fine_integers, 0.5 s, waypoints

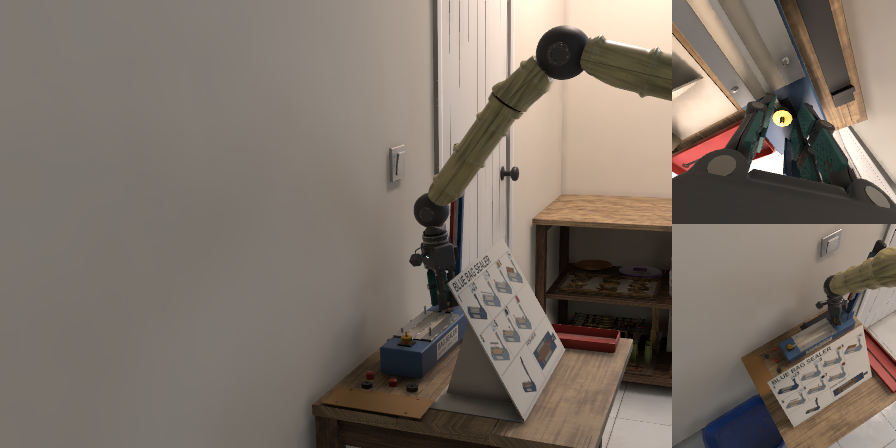R 629 -782 98, -14 0 -99, 4 -100 -1, 31. Base. Camera 1432 1053 691, -27 -94 -19, -96 28 -3
62865,-78151,9768,-31308,-700,2194,3136,0,0,0

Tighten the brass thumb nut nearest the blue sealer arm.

62698,-77967,9755,-27530,-16350,1965,3139,-3,0,1
